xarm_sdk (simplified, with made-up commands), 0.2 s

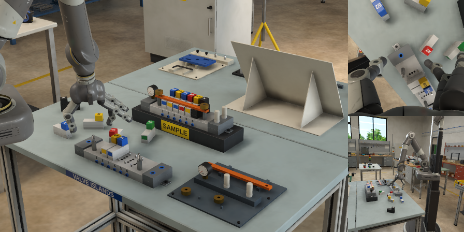R 399 153 105, 9 19 -98, 98 -19 5, 100, tips 0 -63 176, 30 124 157, 0 60 178, -30 124 157. Base. Camera -142 -1549 938, 41 81 -42, 89 -46 -2
arm.set_servo_cartesian([399.3, 153.1, 105.3, 176.8, -11.6, 79.7])
arm.set_gripper_position(556)
arm.move_thumb(0.0, -62.9, 175.7)
arm.move_index(30.3, 123.9, 157.5)
arm.move_middle(0.0, 60.1, 177.7)
arm.move_ring(-30.3, 123.9, 157.5)
base.move(0.0, 0.0, 0.0)

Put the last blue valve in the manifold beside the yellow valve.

arm.set_servo_cartesian([392.0, 176.6, 105.2, 176.8, -9.8, 72.2])
arm.set_gripper_position(557)
arm.move_thumb(0.0, -63.3, 175.6)
arm.move_index(30.3, 124.5, 156.8)
arm.move_middle(0.0, 60.5, 177.7)
arm.move_ring(-30.3, 124.5, 156.8)
